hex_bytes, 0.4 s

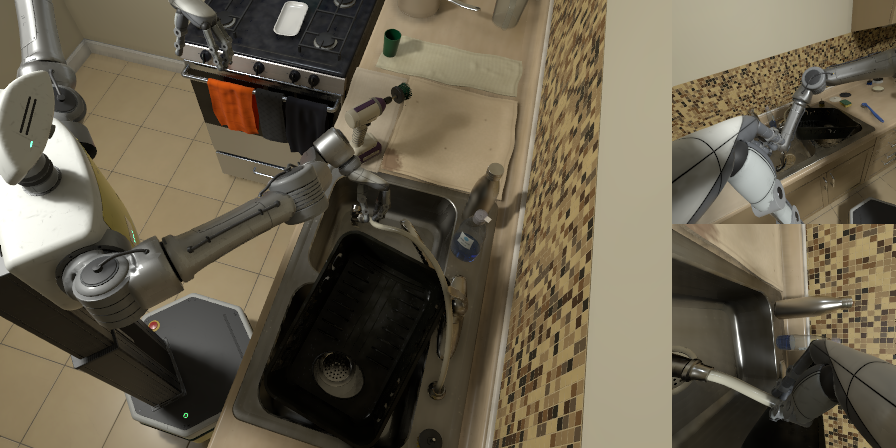R 108 1184 685, 4 70 -71, 100 -1 5, 10, tips 15 30 137, 25 54 136, 10 57 137, -11 49 128. L -320 811 898, -10 94 -33, -93 3 37, 104, tips 9 10 133, 25 -112 135, 6 -113 135, -11 -113 131. Camera 1449, 0 87 49, 100 0 0

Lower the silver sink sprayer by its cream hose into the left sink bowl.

8A98168B5800800800FEF800800800800800800800800800800800800800800800800800800000800800800800800800800800800800800800
